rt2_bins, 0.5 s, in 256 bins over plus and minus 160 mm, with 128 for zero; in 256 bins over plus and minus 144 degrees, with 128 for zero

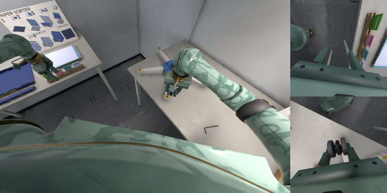R 410 -82 165, 0 -1 -100, 10 99 -1, 46. L 407 652 128, 1 -1 -100, 81 58 0, 62. Base. Camera 114 13 617, 45 9 -89, 19 -98 0

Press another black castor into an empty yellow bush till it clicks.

0 121 134 88 128 128 129 170 128 128 128 128 128 128 111 128 128 128
